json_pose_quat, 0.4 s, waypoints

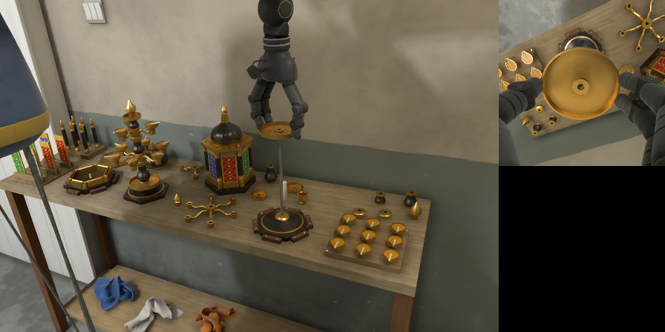R 662 -213 296, 0 0 -100, 17 98 0, 92, tips 0 -60 176, 15 54 178, -15 55 178. Camera -69 -799 643, 65 62 -44, 67 -74 -6
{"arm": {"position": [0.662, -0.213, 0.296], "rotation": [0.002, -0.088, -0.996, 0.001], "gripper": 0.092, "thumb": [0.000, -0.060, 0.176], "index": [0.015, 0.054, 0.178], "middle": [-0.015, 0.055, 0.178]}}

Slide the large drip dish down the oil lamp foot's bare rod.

{"arm": {"position": [0.663, -0.214, 0.290], "rotation": [-0.002, -0.088, -0.996, -0.001], "gripper": 0.078, "thumb": [0.000, -0.049, 0.176], "index": [0.015, 0.046, 0.178], "middle": [-0.015, 0.046, 0.178]}}
